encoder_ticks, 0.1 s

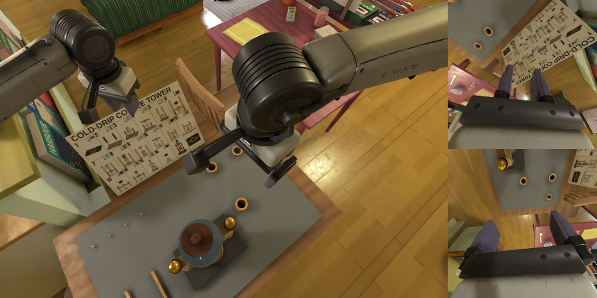R joints 113 36 -97 129 -71 84 153, 362 -104 495, 0 1 -100, 89 46 1, 94. L joints 92 27 -89 82 91 -92 -155, 600 129 417, 0 0 -100, 49 87 0, 33. Torso joints 749. Base. Head -15 63. Camera 221 -16 838, 43 -11 -89, -25 -97 0
3338,2460,949,3515,1242,2998,3792,94,3091,2357,1035,2983,3083,1002,289,33,749,0,0,2048,1882,2768

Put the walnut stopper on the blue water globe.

3338,2469,945,3508,1242,3007,3781,94,3092,2357,1035,2983,3083,1002,289,33,749,0,0,2048,1884,2768
